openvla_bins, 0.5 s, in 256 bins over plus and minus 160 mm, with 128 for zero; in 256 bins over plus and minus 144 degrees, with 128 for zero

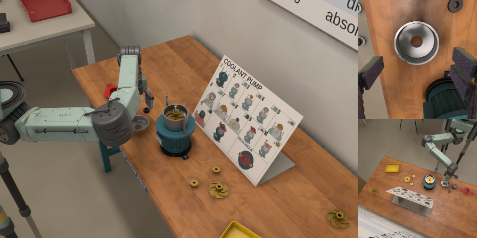R -165 -41 1443, 0 73 68, 87 -33 35, 95. Base. Camera 1809, 0 -73 -68

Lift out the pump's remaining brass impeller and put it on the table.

154 75 57 128 128 128 67 128 128 128
